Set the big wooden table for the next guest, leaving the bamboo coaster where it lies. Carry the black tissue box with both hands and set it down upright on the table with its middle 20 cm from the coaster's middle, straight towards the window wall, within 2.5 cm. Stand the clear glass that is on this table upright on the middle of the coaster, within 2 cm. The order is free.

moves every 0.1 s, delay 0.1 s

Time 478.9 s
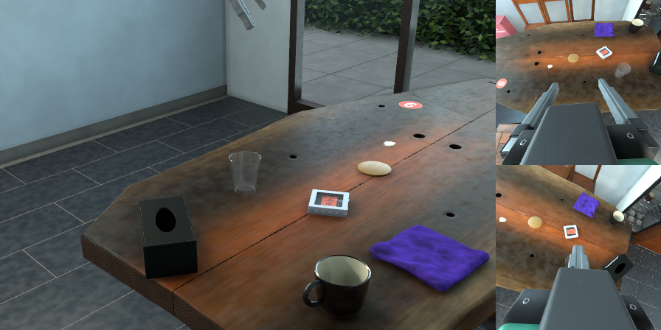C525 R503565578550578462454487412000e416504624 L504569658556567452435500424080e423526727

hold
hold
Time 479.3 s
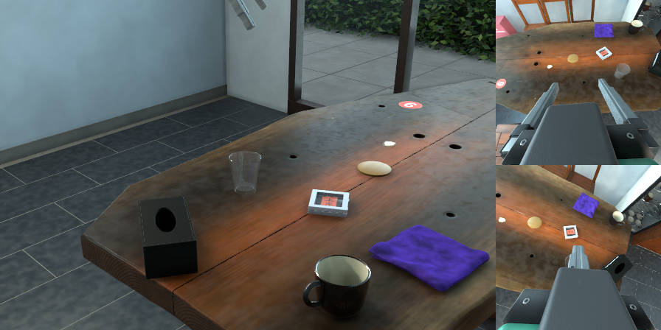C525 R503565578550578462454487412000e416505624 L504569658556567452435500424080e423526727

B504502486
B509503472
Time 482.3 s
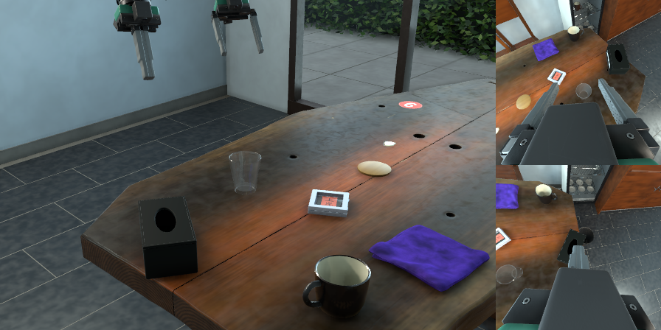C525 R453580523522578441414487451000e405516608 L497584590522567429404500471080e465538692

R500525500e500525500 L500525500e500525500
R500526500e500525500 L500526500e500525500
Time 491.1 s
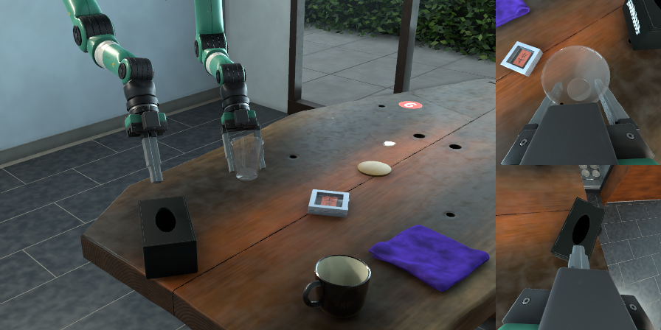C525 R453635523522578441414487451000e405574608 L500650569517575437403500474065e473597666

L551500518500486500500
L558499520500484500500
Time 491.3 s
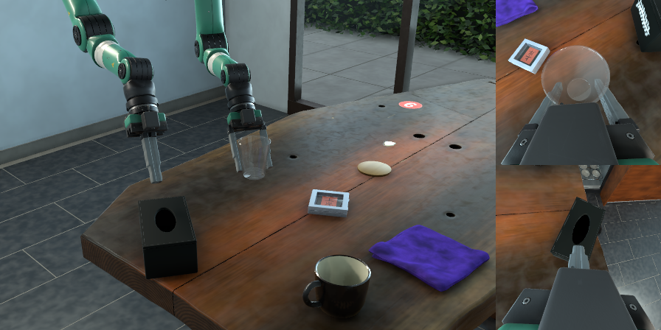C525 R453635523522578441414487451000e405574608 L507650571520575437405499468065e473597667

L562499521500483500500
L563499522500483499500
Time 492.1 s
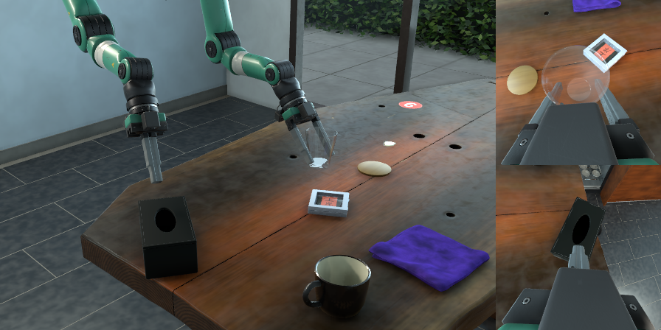C525 R453635523522578441414487451000e405574608 L550651587543575450425499434065e482596663

L561500525500483499500
L560502526500483499500
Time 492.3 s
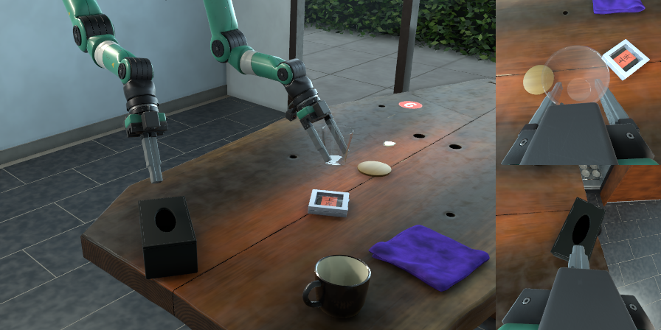C525 R453635523522578441414487451000e405574608 L560651592548575455432499427065e486595661

L559503525500483500500
L556506524501484500500
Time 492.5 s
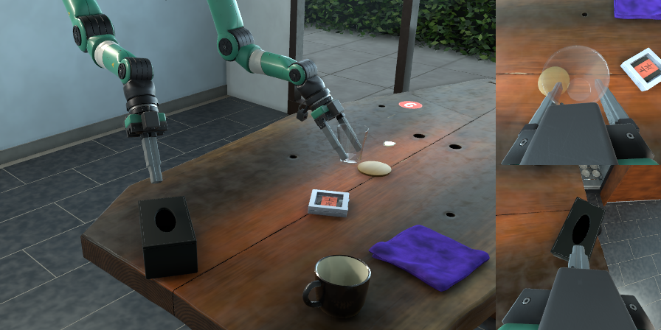C525 R453635523522578441414487451000e405574608 L571651596552575460440499420065e491593659

L546512520500487500500
L534517515500490499500
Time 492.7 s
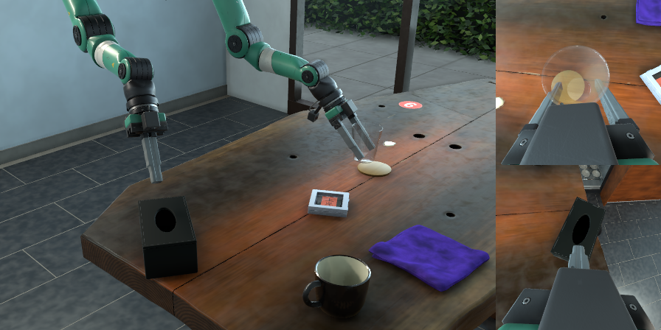C525 R453635523522578441414487451000e405574608 L581653600556576465448499415065e497590657

L519519509500494499500
L509517504
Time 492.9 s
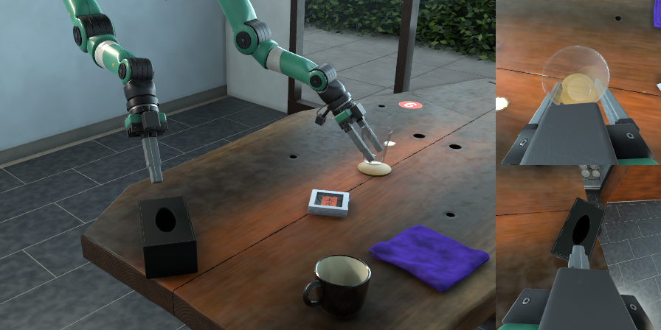C525 R453635523522578441414487451000e405574608 L587656603558575468453499412065e503587654

L503511501
hold
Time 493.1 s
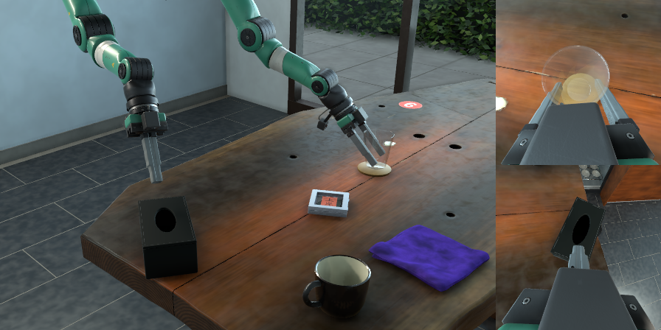C525 R453635523522578441414487451000e405574608 L588659603559575469454499411065e506585653

hold
hold
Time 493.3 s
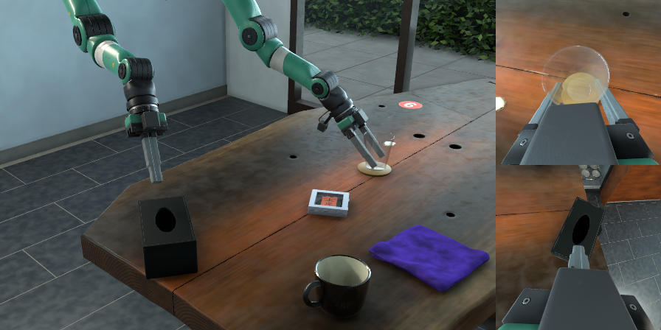C525 R453635523522578441414487451000e405574608 L588660603559575469454499411065e507584652

R512495501498496496500 L500500500500500500515
R525489502496491491500 L499499500
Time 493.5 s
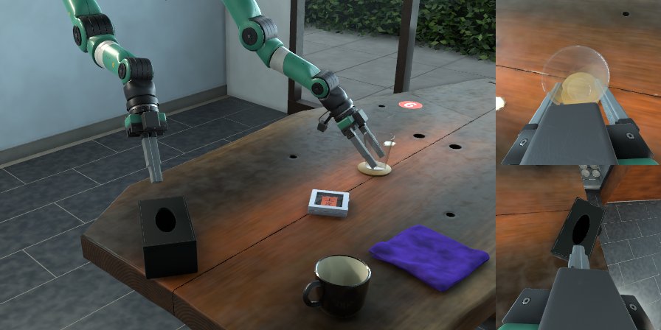C525 R453635523522578441414487451000e405574608 L588660603559575469454500411065e507584652

R536483503494487487500 L494490503
R539478503492486486500 L486479507499500499500
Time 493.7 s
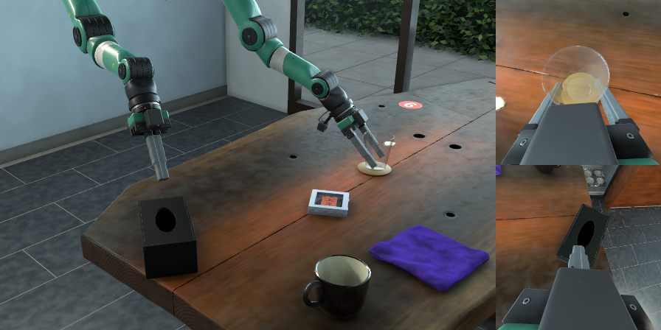C525 R458633524530574440416491446000e405575609 L588659603559575469454500411072e507584652

R538473503490486485500 L477466512498500497500
R535469503489487485500 L471458515497500494500
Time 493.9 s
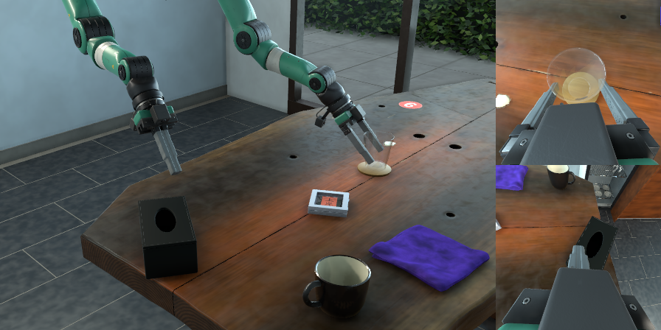C525 R465629524541569440420495440000e404576610 L585655605559574469454499411080e503587655

R532466502488489484500 L470450515495500489500
R529461501487490484500 L473447513493499486484
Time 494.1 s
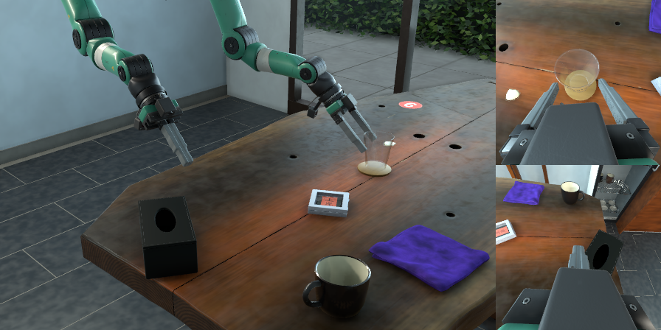C525 R470625525549562440424497435000e404577611 L581649607561573468454499411080e494592660

R525457501485492483500 L486447505491498483500
R521455501484493483500 L501449496490496481470
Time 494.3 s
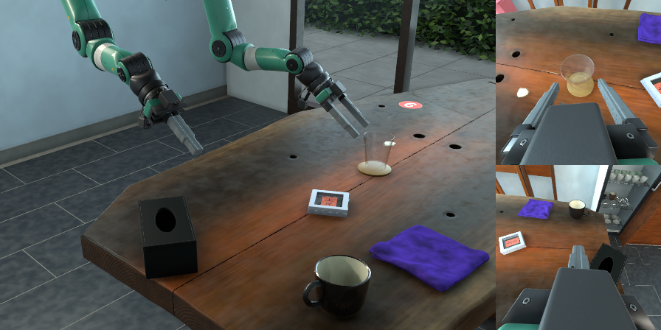C525 R476617525561550438429500430000e403578612 L575638610568564465454500411070e485596666

R516452500484496483500 L512450485489496480500
R511450499483498483500 L516450477488497479482
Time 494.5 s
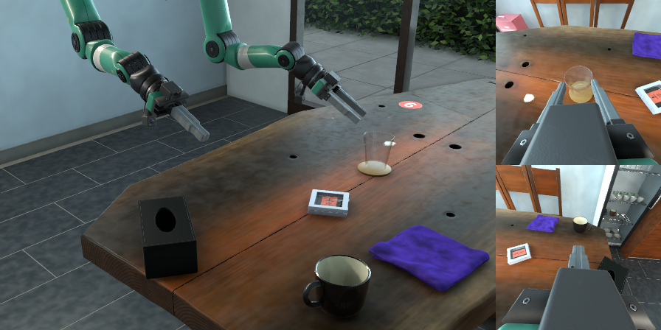C525 R480608525568537436432500427000e402580613 L576629609576554463457499410048e481597668

R504449499483501484500 L513449472488500480500
R497449498483503484500 L509449469487502481482
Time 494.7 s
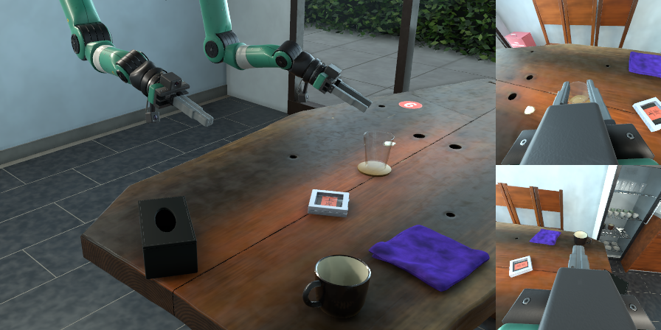C525 R481600525571523434432500427000e401581614 L579620605582541461458498409032e481597668

R490450497484505484500 L502448465487505482500
R483450495485508484500 L497449462487507482482
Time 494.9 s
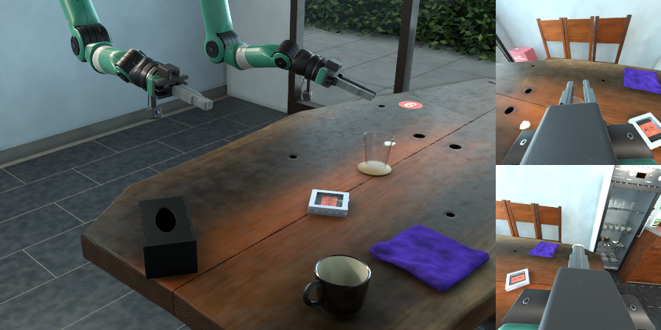C525 R481593524572513431431499428000e400582616 L580613601585532458457497410018e481597667

R475453494486511485500 L490450460487509483500
R470456494487513486500 L485452459487511484500
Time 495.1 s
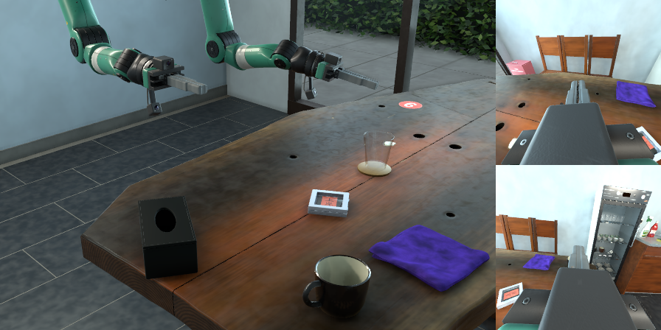C525 R478582523568497427427499432000e399584617 L579602592586516452452494412000e482596665

R468465495490514488500 L479454457488513485500
R469473495493513490500 L474458456489515486500
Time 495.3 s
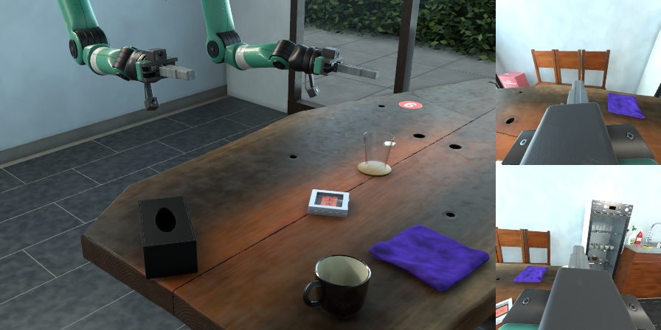C525 R472575522561486422422501438000e398585619 L577593585584504445446492416000e483596663

R470482495496513492500 L468461455490517487500
R469486495498513493500 L464464455491518489500
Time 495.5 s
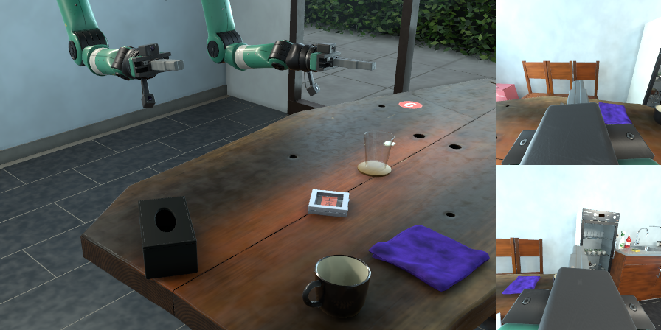C525 R467570521554479419417503444000e397586620 L572586577578493438438492422000e483595662

R468491495501514494500 L459469455492520490500
R468495496502514495500 L456472456493520491500
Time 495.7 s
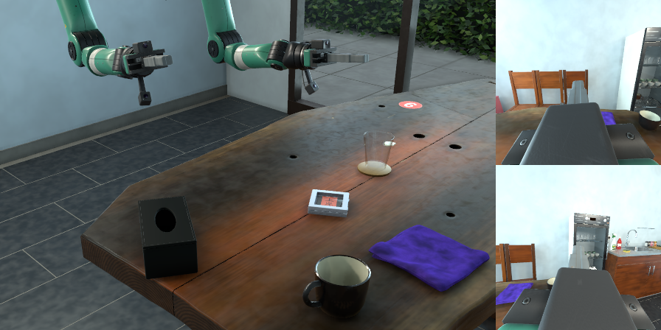C525 R462569520548476416414505449000e396587622 L567581571572486432431492428000e484595660

R468499496503513496500 L454478459495521492500
R469503497504512497500 L453483462497520494500
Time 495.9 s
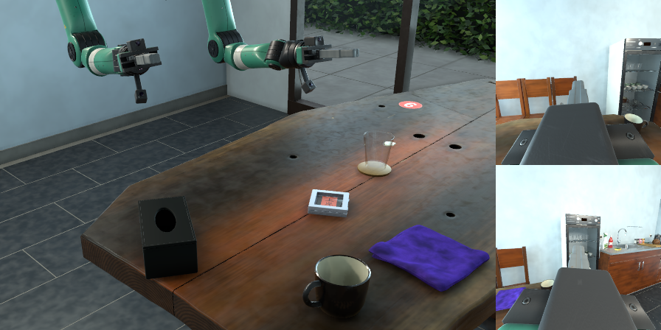C525 R457568519540476412410509457000e396588623 L560576563563480425422494437000e484595658

R470507497506512498500 L451489464499521495500
R471511498508512498500 L448493464501522496500
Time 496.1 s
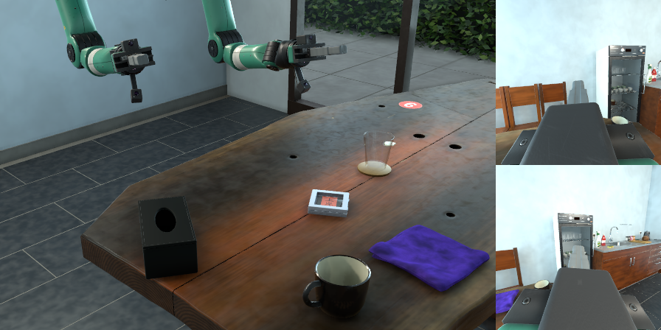C525 R450568519532478408407512465000e395589624 L549572555550474417414496449000e484594656

R473516499509511499500 L446498465503522497500
R474519501510510500500 L445502466505522498500
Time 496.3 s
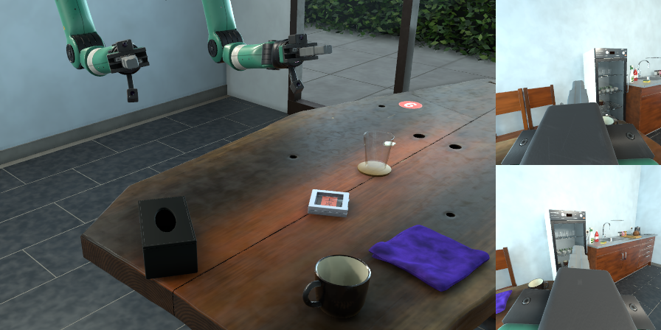C525 R445570518525482405405515473000e394590626 L540570548537473411408499462000e484594655

R477522502511509501500 L444506469506522499500
R480524504513507501500 L444510472508522499500
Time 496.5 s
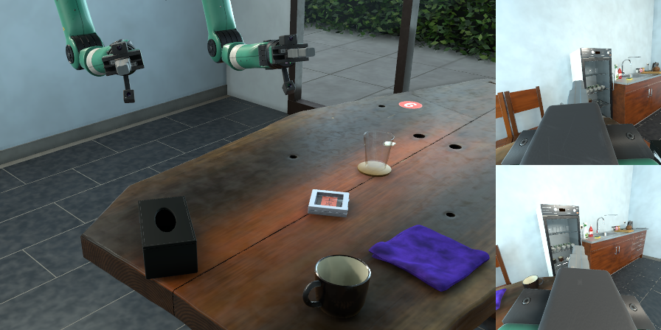C525 R440574518519488403403516479000e393591627 L530571542525476406403501474000e484593653

R484526505513505501500 L445515475510521499500
R486527507514504502500 L446518478511520500500
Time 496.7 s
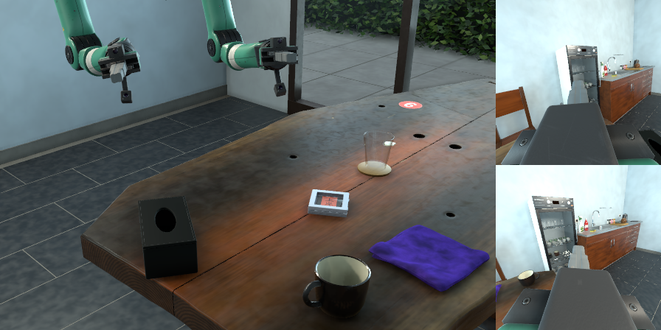C525 R437577519516494401403516484000e392591628 L522572538516479404401501484000e484592651

R489528508514503503500 L448522481513518500500
R493528510514501504500 L450525484514517501500
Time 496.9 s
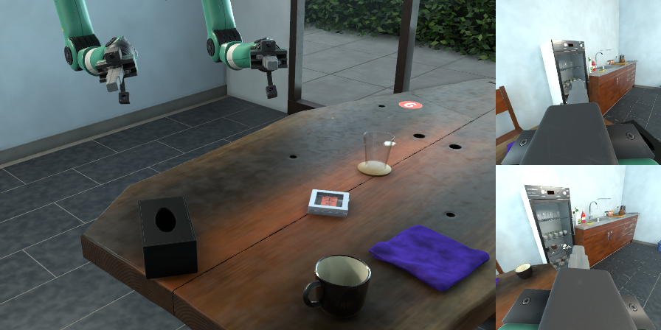C525 R434583520513505401402517488000e391592630 L510576533501487401400502499000e484592650

R495529512514500504500 L453528487516516501500
R498528513514498504500 L455531491517515501500
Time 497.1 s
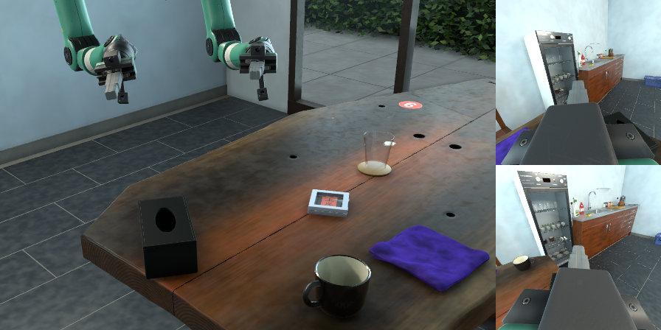C525 R433588522512513402402515490000e390593631 L502581530491495401400502509000e483591648

R500526514513497503500 L459533494519513501500
R502525515513496503500 L462535496520511501500
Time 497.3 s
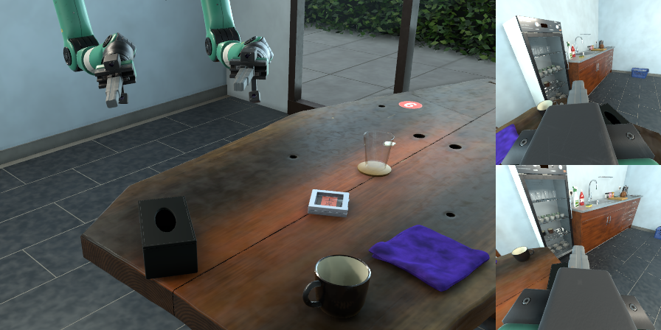C525 R433593525513522403401514490000e390593632 L494586529482506402402500518000e483591646

R503522515512496503500 L467535499520509501500
R504519514510495503500 L471535502520507500500
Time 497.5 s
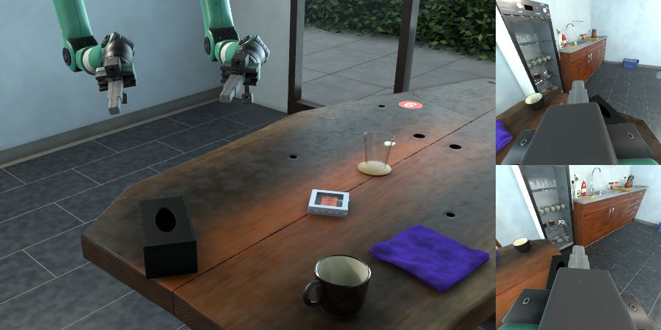C525 R433598527514530406401513489000e389594633 L487592528476517405403496524000e482590644

R504516512508496503500 L478530503518505500500
R503514511507496502500 L483525504515504500500
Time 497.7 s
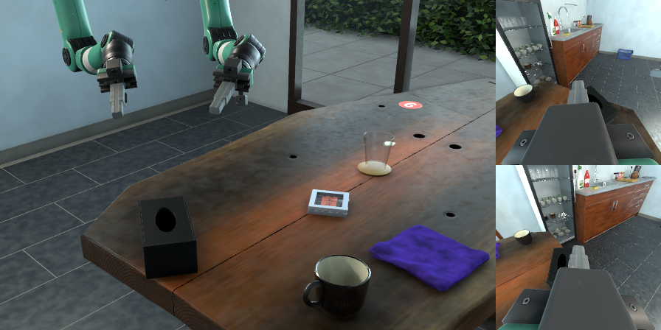C525 R434600529516534407401512487000e388594634 L483597528473526407404494527000e482589643

R503509508505497502500 L490517503510502500500
R502505504503498501500
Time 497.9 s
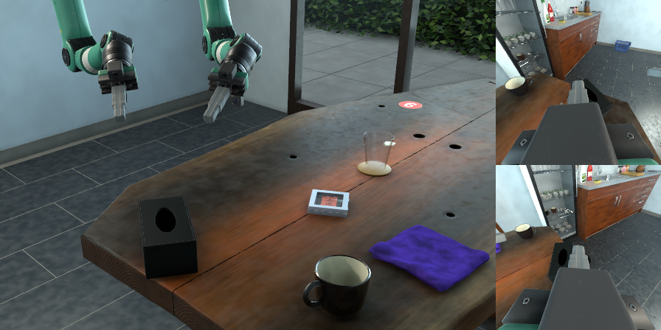C525 R434603532518539410402511485000e388594634 L479603529470536412405490529000e481589642

hold
hold
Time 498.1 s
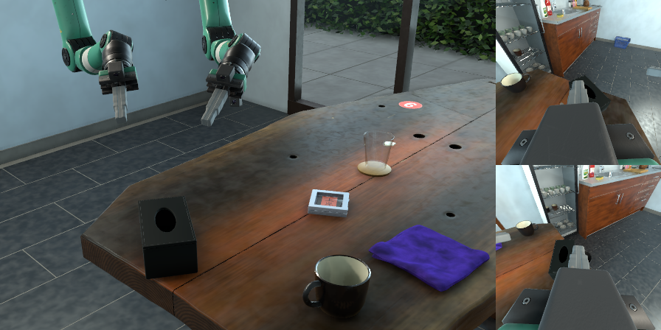C525 R435604533519541411402510484000e388594635 L478604529470539413405490529000e481589641

hold
hold
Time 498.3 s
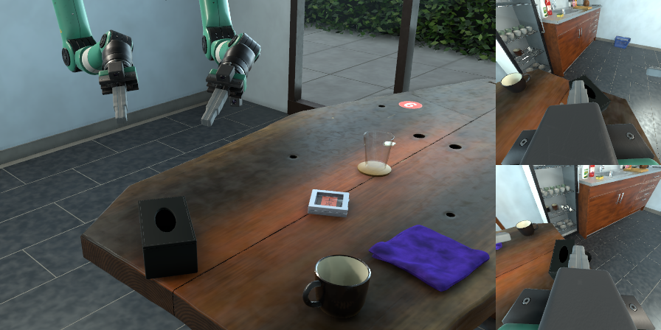C525 R435604532519541411402510484000e388594634 L479604529470539413405490529000e481588641

B502495504
B507485514
